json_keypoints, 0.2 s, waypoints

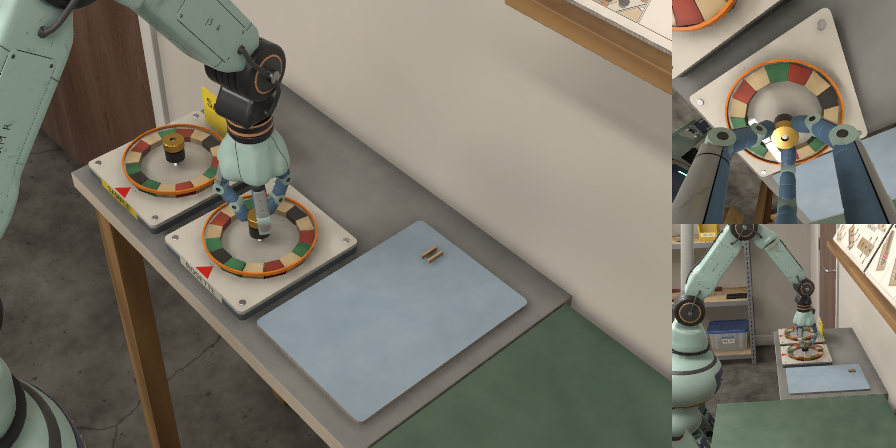R 427 100 65, 0 0 -100, 56 -83 0, 25, tips 0 -20 146, 21 5 146, -14 14 145. Base. Camera -82 -757 1002, 43 58 -69, 80 -60 -1
{"arm": {"points": [426.7, 99.8, 185.2, 414.3, 118.3, 65.1, 439.3, 80.8, 65.2], "thumb": [0.0, -20.1, 145.9], "index": [21.2, 5.4, 145.8], "middle": [-13.5, 14.3, 145.5]}, "base": [0.0, 0.0, 0.000]}

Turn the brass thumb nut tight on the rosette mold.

{"arm": {"points": [428.2, 100.0, 186.8, 421.9, 113.3, 66.7, 434.4, 86.2, 66.8], "thumb": [1.0, -6.9, 139.9], "index": [-2.8, 6.4, 135.8], "middle": [-5.7, -4.8, 137.2]}, "base": [0.3, 0.0, 0.000]}
